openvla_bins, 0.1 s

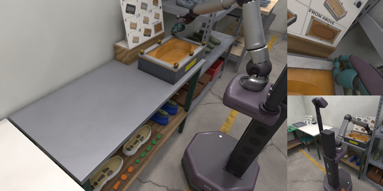R 247 -435 1418, -7 76 64, -41 -61 68, 0, tips 33 78 95, 33 102 124, 5 40 64, -10 38 58, -22 38 54. Base. Camera 1509, 7 -77 -64

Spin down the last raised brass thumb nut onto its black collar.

132 128 129 128 128 128 0 128 128 128 128 130 127 128 128 128 128 128 128 128 128 128 128 128 128
